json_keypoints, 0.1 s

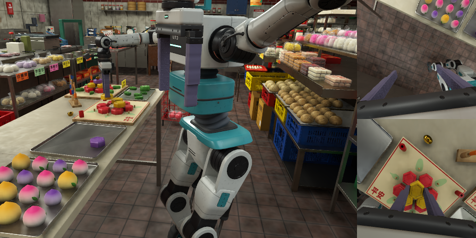R 321 -474 104, 0 1 -100, -3 -100 -1, 45. L 325 407 323, 0 0 -100, 0 -100 0, 128. Base. Camera 562 933 467, -40 -85 -34, -91 41 2
{"right": {"points": [320.8, -474.9, 224.4, 322.3, -441.4, 104.7, 320.3, -506.6, 104.2]}, "left": {"points": [325.0, 407.3, 443.3, 325.3, 333.2, 323.3, 325.0, 481.2, 323.3]}, "base": [0.0, 0.0, 0.000]}

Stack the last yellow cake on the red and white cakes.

{"right": {"points": [321.6, -474.1, 217.4, 322.3, -442.1, 97.5, 320.4, -505.7, 97.4]}, "left": {"points": [325.5, 407.2, 443.0, 325.8, 333.2, 323.0, 325.6, 481.2, 323.1]}}
